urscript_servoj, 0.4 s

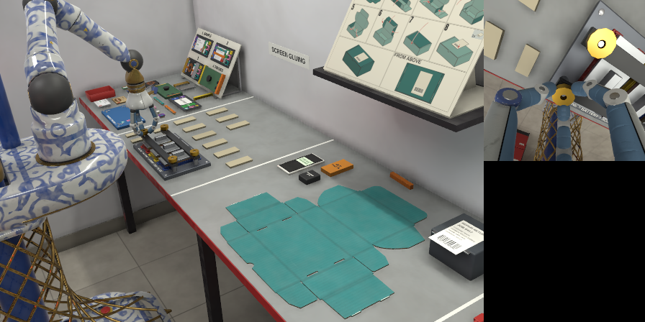R joints -81 54 -50 115 64 44 80, 371 279 67, 0 1 -100, 3 -100 -1, 24, tips 0 -21 146, 17 9 146, -18 9 146. Torso joints 559. Base. Camera -121 -1381 808, 41 78 -47, 86 -50 -7
servoj([-1.4209, 0.9421, -0.8739, 2.0017, 1.1094, 0.7672, 1.3902])
rq_move(212)
set_thumb([0.000, -0.021, 0.146])
set_index([0.017, 0.009, 0.146])
set_middle([-0.018, 0.009, 0.146])
set_torso([0.559])
set_base([0.000, 0.000, 0.0000])

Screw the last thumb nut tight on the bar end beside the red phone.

servoj([-1.4861, 1.0050, -0.9606, 2.0013, 1.1791, 0.8358, 1.9482])
rq_move(206)
set_thumb([0.000, -0.023, 0.146])
set_index([0.019, 0.010, 0.146])
set_middle([-0.020, 0.010, 0.146])
